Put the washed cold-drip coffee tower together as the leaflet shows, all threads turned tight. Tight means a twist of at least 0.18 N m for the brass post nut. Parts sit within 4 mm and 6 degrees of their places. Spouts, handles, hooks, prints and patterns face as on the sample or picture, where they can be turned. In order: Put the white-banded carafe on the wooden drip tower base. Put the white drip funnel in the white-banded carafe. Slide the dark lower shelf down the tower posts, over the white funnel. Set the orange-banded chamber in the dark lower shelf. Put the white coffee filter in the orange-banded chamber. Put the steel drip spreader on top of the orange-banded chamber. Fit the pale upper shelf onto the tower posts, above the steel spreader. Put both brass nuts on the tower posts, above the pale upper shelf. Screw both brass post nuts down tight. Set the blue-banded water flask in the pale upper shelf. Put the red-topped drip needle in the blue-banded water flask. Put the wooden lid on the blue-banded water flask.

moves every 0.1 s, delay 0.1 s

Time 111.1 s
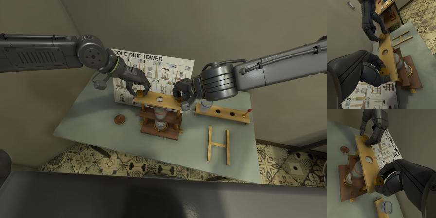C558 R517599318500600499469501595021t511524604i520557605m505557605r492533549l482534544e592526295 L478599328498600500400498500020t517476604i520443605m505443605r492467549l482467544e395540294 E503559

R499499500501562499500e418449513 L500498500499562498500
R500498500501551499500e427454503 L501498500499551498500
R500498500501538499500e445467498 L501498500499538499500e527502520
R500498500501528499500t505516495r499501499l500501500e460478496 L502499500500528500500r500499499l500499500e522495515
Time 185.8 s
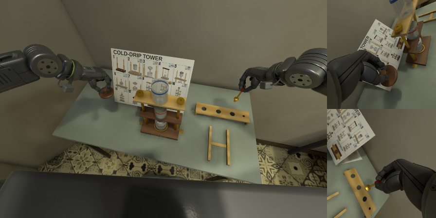C558 R571593331500600500479500598006t513530604i520547605m505549605r491535547l482535543e628546251 L443594336500600500424500435010t513473605i520451606m505449605r492464547l482465543e376545266 E503559

R449458493 L503437499500497500500t500491497i499504498m500505498
R449459492e484474535 L503446499t500493498m500504498r499500501
R448460493 L503458499t500494498i499503499l500500501
R447461493 L502473499t501491498i499504499
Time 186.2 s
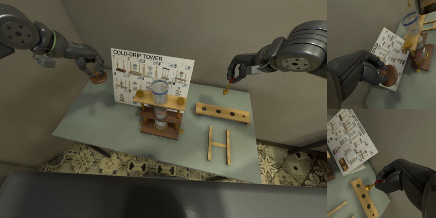C558 R554579329500600500479500598006t513530604i520547605m505549605r491535547l482535543e623538263 L444577335500600500426500433011t513473605i520451605m505449605r491464547l482465543e376540266 E503559

R446463492 L501486499t501488496i498505498m500506497
R445464492e467459535 L500494499t501486496i498506498
R444465492e461448529 Lt501487496l500500499
R443467492e455443524 Lm500507497r500500499
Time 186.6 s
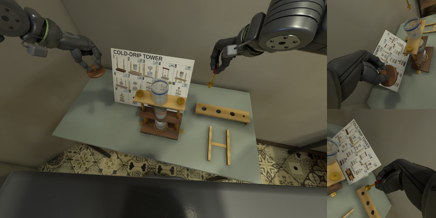C558 R537568327500600500479500598006t513530604i520547605m505549605r491535547l482535543e612524275 L444574335500600500426500433011t513473605i520450605m505449605r491464548l481465544e377539266 E503559

R442469492e451447520 Li499507498
R441472491e449454518
R440475491e445456513
R441482492e445464512
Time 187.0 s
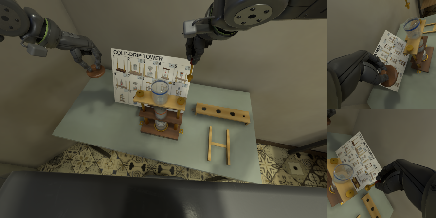C558 R514557325501600500479500598006t513530604i520547605m505549605r491535547l482535543e595507282 L444574335500600500426500433010t513473605i520451606m506449605r491464547l481465543e377539266 E503559

R444491492e446474513
R454505493e456487515 Lt500489496i499505498m499506497
R469520495e468499516
R484535497e480508516
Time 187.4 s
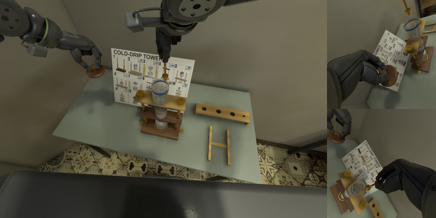C558 R499560323501600500479500598006t513530604i520547605m505549605r491535547l482535543e579500287 L444575335500600500426500433010t513473604i520451605m505449604r491464547l481465543e377539266 E503559

R495547498e488515518 Lt501487496i499506498
R500547498e491517517 Lm500507497
R501539498t502511496m500493496r500501500e493515514
R501525498
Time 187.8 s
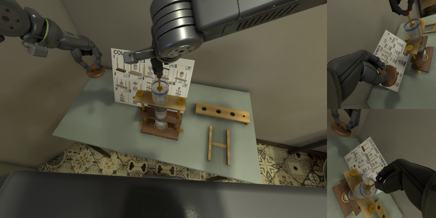C558 R498574323500600500479500598006t513530604i520547605m505549605r491535547l482535543e574505292 L444575335500600500426500433010t513473604i520451605m505449604r491464547l481465543e377539266 E503559

R501513498
hold
hold
hold
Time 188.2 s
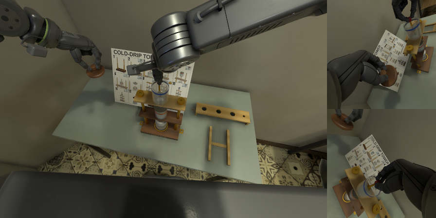C558 R498577323500600500479500598006t513530604i520547605m506549605r491536547l482535543e574506293 L444574335500600500426500433010t513473604i520451605m505449604r491464547l481465543e377539266 E503559

R501499499
hold
R501499499
R502499499
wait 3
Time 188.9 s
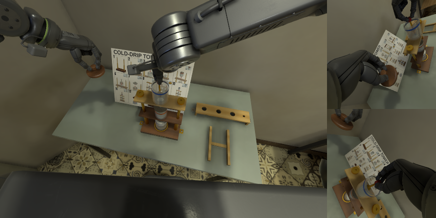C558 R498577323500600500479500598006t513530604i520547605m506549605r491536547l482535543e574506293 L444574335500600500426500433010t513473604i520451605m505449604r491464547l481465543e377539266 E503559

hold
R502501500
R503504501501499501500
R503510501
R502516500
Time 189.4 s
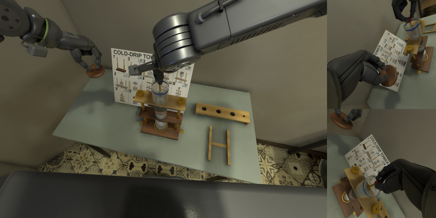C558 R498579324499600501478499598006t513530604i520547605m506549605r491536547l482535543e575507294 L444574335500600500426500433010t513473604i520451605m505449604r491464547l481465543e377539266 E503559

R501518499
R501516499500500500500
R501510499
hold
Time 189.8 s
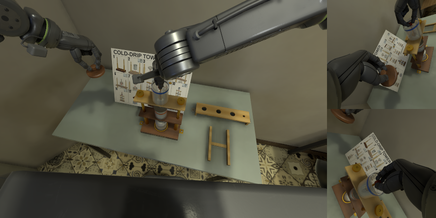C558 R498584324499600501478499598006t513530604i520547605m506549604r491536547l482535543e574510296 L444575335500600500426500433010t513473604i520451605m505449604r491464547l481465543e377539266 E503559

R501501499
hold
hold
Rt500509497i499496498m499495498
Rt500503499i500499499m500498499
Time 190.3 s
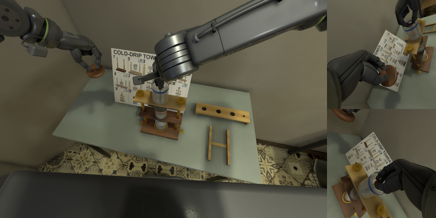C558 R498584324499600501478499598006t513529604i520547605m505548604r491536547l482535543e574511296 L444575335500600500426500433010t513473604i520451605m505449604r491464547l481465543e377539266 E503559

Rt500499500i500501500m500501500
Rt500499500i500501500m500502500 L502499499
Rt500498500i500502500m500503500 L510496498
R501499499t500498500i500502500 L520492495
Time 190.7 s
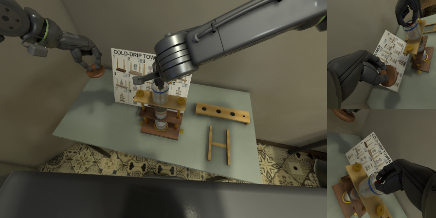C558 R498585324499600501478499598008t513528604i521549605m505549604r491536547l482535543e574511296 L445574335500600500426500433010t513473604i520451605m505449604r491464547l481465543e377539267 E503559

R501495499i500502500m501504500 L534487492500502500500
R502488499t500497500 L546484490500503500500
R503477500m501504501e505488491 L555482488500504500500
R508469499t501500500m500503501e511485486 L559482486500505500500
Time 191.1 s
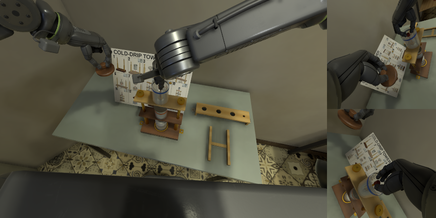C558 R499581324499600501478499598013t513526604i521550605m506552604r491536547l482535543e575509295 L459570333499600500424499435010t513473604i520451605m505449604r491464547l481465543e382534274 E503559

R522466500500499500500t500501500i500502500m499500501r500498502l500500501e526487481 L561483485500505499500e528473533
R538468500500497500500t500501500r500498503l501498505e543494475 L562487484500505499500e532473533
R552476502500496500500i499502500r500498506l500499503e555503471 L563492484500505499500e536474534
R561486503500495500500e561512468 L563500485500505500500e539479534
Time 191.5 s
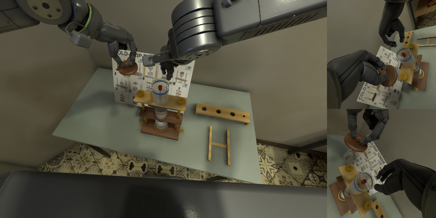C558 R512570324499600501475499597014t513526604i520552605m505552605r491534552l482533546e588506287 L482565327500600500420500440010t513473604i520451605m505449604r491464547l481465543e392525286 E503559

R565495503500495500500l500500501e561520466 L557510486501505500500e538485532
R565501503500495499500r500500502e558526464 L548520487501504499500e534493528
R564505503500495499500r500500502e554531462 L531524490500503499500e523500520
R563508503499495499500l500500501e549534461 L515523494
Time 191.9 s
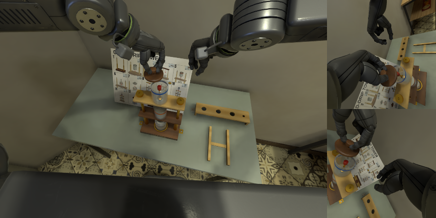C558 R531570326499600501469499595014t513526604i520553605m505552605r491534554l482533547e608514274 L496570323500600500417500444010t513473604i520451605m505449604r491464547l481465543e403521295 E503559

R560510503499495499500l500500501e543535461 L505515497
R555511503500496499500e534533464
R544510502500497499500l501500501e524526471
R532507501l501500501
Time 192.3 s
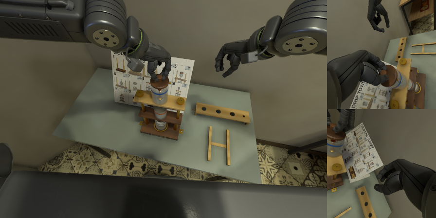C558 R551574327499600500464500593014t513526604i520553605m505552605r491534555l482533548e621526261 L498574323500600500417500444010t513473604i520451605m505449604r491464547l481465543e405522297 E503559

R518503501
Rl500500501
hold
hold
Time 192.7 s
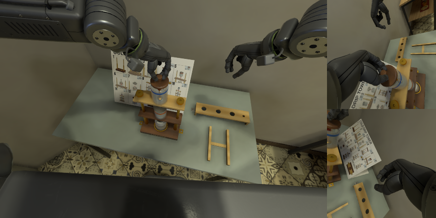C558 R556575327500600500464500593014t513526604i520553605m505552605r491534555l482533549e623528258 L498574323500600500417500444010t513473604i520451605m505449604r491464547l481465543e405522297 E503559

hold
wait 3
R498500498 L498499499
hold
hold
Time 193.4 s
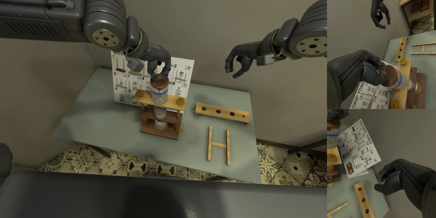C558 R555575327500600500464500593014t513526604i520553605m505552605r491534555l482533550e623528258 L498574323500600500417500444010t513473604i520451605m505449604r491464547l481465543e405522297 E503559

R499499499 L499500499
hold
hold
L500501499496500500500
L500502500493500501500
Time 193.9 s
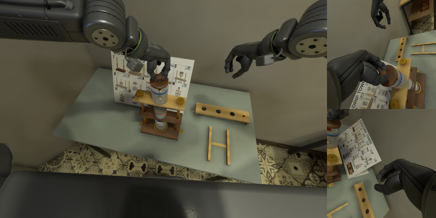C558 R555575327500600500464500593014t513526604i520553605m505552605r491534555l482533550e623528258 L498574323500600499417499444010t513473604i520451605m505449604r491464547l481465543e405522297 E503559

L500504500
L500505500497500500500
L500506499
L499506498
